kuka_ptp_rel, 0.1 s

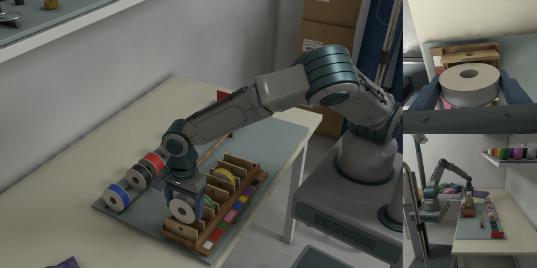R joints -88 48 -50 101 46 53 102, 374 418 124, 0 0 -100, 99 10 0, 79. Torso joints 511. Base. Camera -146 1001 897, 51 -65 -57, -79 -61 -2

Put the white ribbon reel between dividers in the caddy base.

PTP_REL {A1 0.44, A2 0.40, A3 0.50, A4 0.10, A5 0.37, A6 -0.55, A7 -0.39}
GRIP(69.6)
